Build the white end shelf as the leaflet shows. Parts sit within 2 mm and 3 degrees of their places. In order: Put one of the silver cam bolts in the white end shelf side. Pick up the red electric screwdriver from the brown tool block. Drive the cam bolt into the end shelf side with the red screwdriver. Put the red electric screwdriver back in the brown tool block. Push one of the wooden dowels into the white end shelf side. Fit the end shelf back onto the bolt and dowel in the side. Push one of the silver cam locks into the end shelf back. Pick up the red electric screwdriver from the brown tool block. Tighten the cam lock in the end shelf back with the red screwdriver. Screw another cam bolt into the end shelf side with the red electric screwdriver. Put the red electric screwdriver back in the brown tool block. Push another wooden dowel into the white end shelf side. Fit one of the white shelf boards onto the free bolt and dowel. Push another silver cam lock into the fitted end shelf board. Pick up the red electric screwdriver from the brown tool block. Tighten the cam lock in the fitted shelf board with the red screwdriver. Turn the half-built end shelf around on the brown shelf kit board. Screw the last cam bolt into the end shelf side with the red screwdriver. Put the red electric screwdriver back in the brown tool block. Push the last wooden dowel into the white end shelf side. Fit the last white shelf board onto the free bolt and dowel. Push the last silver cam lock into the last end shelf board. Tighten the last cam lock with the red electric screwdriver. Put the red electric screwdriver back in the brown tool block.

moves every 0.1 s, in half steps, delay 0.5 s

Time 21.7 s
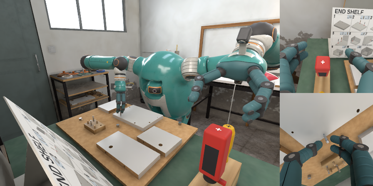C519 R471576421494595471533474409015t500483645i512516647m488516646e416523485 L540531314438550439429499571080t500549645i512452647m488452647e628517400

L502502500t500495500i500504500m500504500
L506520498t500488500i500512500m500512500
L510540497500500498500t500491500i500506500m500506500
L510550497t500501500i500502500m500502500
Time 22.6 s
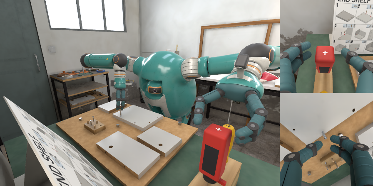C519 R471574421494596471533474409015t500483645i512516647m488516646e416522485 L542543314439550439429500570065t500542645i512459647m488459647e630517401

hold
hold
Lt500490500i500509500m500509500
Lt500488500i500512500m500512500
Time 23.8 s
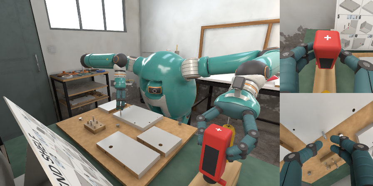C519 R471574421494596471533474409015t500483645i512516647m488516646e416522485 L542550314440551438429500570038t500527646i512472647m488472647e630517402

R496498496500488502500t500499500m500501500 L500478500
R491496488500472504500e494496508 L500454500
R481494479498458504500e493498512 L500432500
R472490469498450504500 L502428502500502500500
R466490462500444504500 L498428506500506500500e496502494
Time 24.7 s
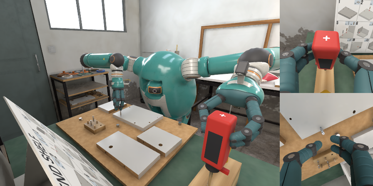C519 R467572417499595470558475422017t500482645i512516647m488516646e415522487 L542539313439551439429500570036t500526645i512473646m488473646e629517401

R461498454498442506500 L448482583500536500500
R461500454498442506500 L446486585500534502500
R464506456500444506500i500501500 L446488585500534500500
R468514460500444506500 L447490587500532500500
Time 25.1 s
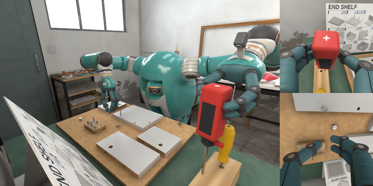C519 R459570407508596472586479453017t500482645i512516647m488516646e415524486 L536528321430551450442500581036t500526645i512473646m488473646e629517400

R472520463498446506500 L446492585500530500500
R481524475498456504500 L446494585500530500500
R489524489498470504500 L446496585500532500500
R496516496498484504500 L447496587500532500500
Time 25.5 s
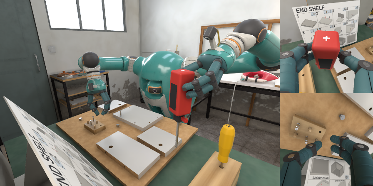C519 R450571396517596478598482497017t500482645i512516647m488516646e419527480 L523524342419551472468500595036t500526645i512473646m488473646e628517400

L445496587500530500500
L444498585502530500500
R500500500 L446500585502530500500
L446500585500530500500
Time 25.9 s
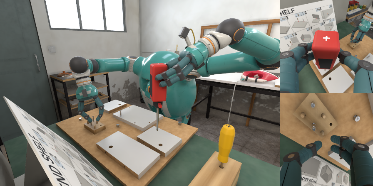C519 R447575392520597483596485524017t500482645i512517647m488516646e423531475 L513523359415551489487500599036t500526645i512473646m488473646e626515398

L446502585500530500500
L444504585500532500500e451468479
L444504585500532502500
L444504583500532502500
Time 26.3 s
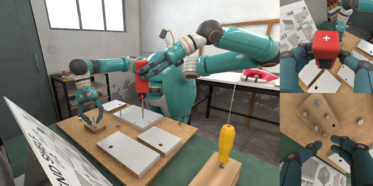C519 R447576392519597483595486526017t500482645i512517647m488516646e423531475 L499523380415551511513500599036t500526645i512473646m488473646e619511394

L446514583502534500500
L446518579500536500500
L452522571500536500500e423486476
L465526552500532500500e435494481
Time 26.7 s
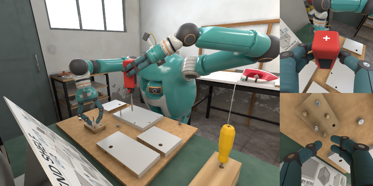C519 R447576392519597483596486526017t500482645i512517647m488516646e423531475 L488523397418551528533500595036t500526645i512473646m488473646e609504389

Re500494502 L478524531500524500500e453504484
L491516513500514500500e476504491
L498504504500504502500
hold
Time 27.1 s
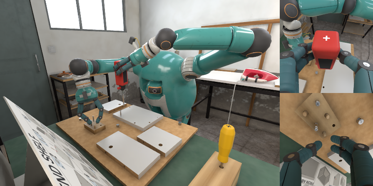C519 R447576392519597483596486526017t500482645i512517647m488516646e423531475 L477528414429551548556500583036t500526645i512473646m488473646e593500383

hold
L500506500498500500500
L500516500496500502500
L500518500
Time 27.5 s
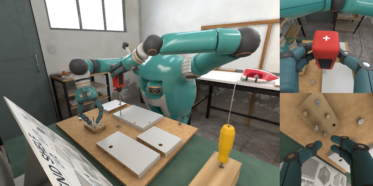C519 R447576392519597483596486526017t500482645i512517647m488516646e423530475 L474531418435551557565500576036t500526645i512473646m488473646e586500381

L500512500
L500508500
L500508500
L500510500
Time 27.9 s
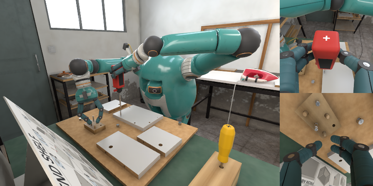C519 R447576392519597483596486526017t500482645i512517647m488516646e423530475 L474533419434551556565501576036t500526645i512473646m488473646e586501381

L500512500
L500512500
L502514500
hold
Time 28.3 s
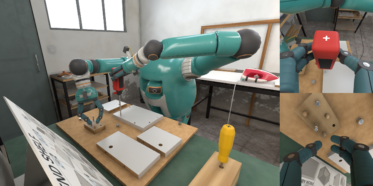C519 R447576392519597483596486526017t500482645i512517647m488516646e423530475 L474535419434551556565502576036t500526645i512473646m488473646e586502381

L500516500
hold
hold
hold
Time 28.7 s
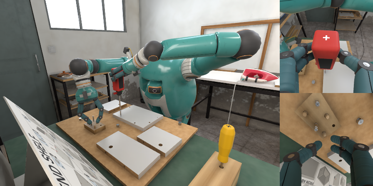C519 R447576392519597483596486526017t500482645i512517647m488516646e423530475 L474536419433550555565502576035t500526645i512473646m488473646e587502381

L502516500
Lt500470487i500527490
hold
L500516502
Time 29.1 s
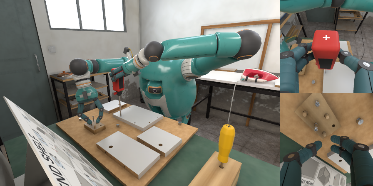C519 R447576392519597483596486526017t500482645i512517647m488516646e423530475 L474536419433550555565502576035t500526645i512473646m488473646e587502381

hold
L500516500
L500516500
hold
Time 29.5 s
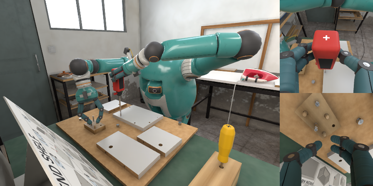C519 R447576392519597483596486526017t500482645i512517647m488516646e423530475 L474536418433550555564502576035t500526645i512473646m488474646e587502381

L500516500
hold
L500516500
L500518502
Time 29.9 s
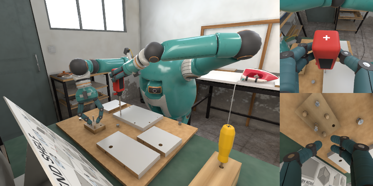C519 R447576392519597483596486526017t500482645i512517647m488516646e423530475 L474536418433550555564502577035t500526645i512473646m488474646e587503381

hold
hold
L500518500
hold
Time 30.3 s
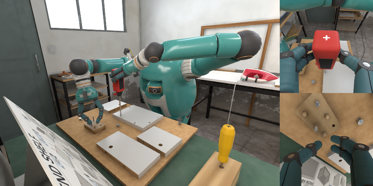C519 R447576392519597483596486526017t500482645i512517647m488516646e423530475 L474537418433550555564502577035t500526645i512473646m488474646e587503381

L500518500
hold
L500520500
hold
